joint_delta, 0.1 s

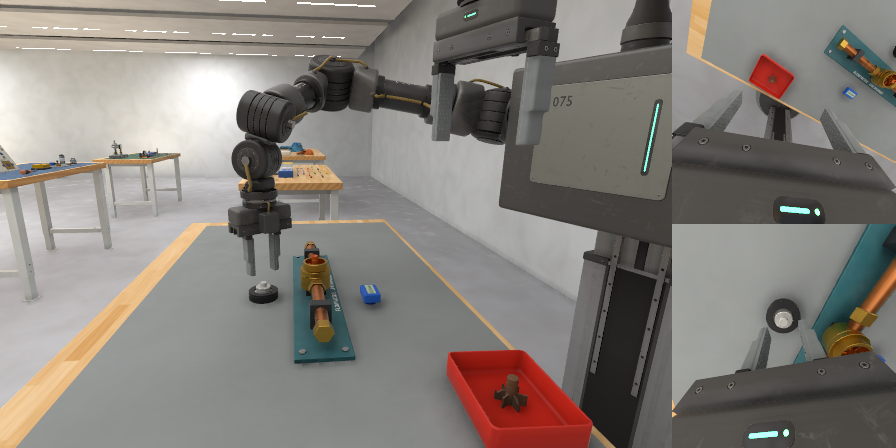R joints 105 31 -122 82 -67 16 -143, 595 -311 67, 0 0 -100, -97 -25 0, 40. L joints 156 1 -140 107 -26 51 -164, 451 79 329, 0 0 -100, 0 -100 0, 110. Torso joints 702. Base. Camera 753 389 331, -40 -88 -24, -91 41 1

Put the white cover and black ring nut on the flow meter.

R498499500503502491508500 B500500500
